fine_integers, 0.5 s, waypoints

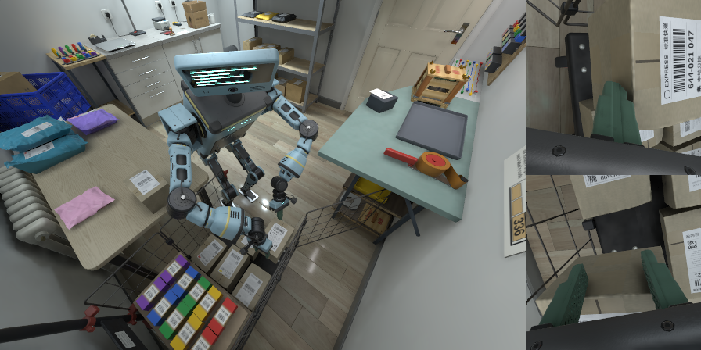R 614 -260 556, 17 -3 -98, -96 -23 -16, 54. L 556 -73 556, 43 -34 -84, -5 -93 35, 0. Base. Camera 836 -438 1490, -48 42 -77, 68 74 -2
61447,-25981,55567,-23924,18923,-2439,5411,55569,-7294,55615,27077,402,6188,0,0,0,0

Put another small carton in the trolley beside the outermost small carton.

61461,-23970,46837,-23813,18824,-2350,5369,55563,-8146,47307,26457,34,6122,31,-1,-11,0
